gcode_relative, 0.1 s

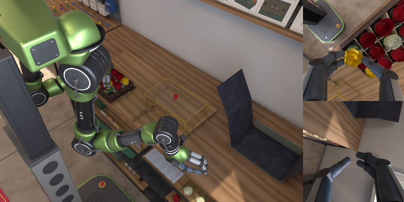R 280 -537 247, 42 -66 -62, 33 -52 79, 13, tips 0 -15 146, 12 14 146, -12 14 147. L 399 223 124, 0 0 -100, 71 71 0, 39, tips 0 28 145, 12 -29 147, -12 -27 146. Base. Camera -203 -835 1164, 46 53 -71, 74 -68 -3

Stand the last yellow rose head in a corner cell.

T1 G91 G1 X0.0 Y0.0 Z0.0 A0.0 B0.0 C0.0 S12.2
T2 G91 G1 X0.1 Y-0.6 Z-9.7 A0.0 B0.0 C0.0 S23.8
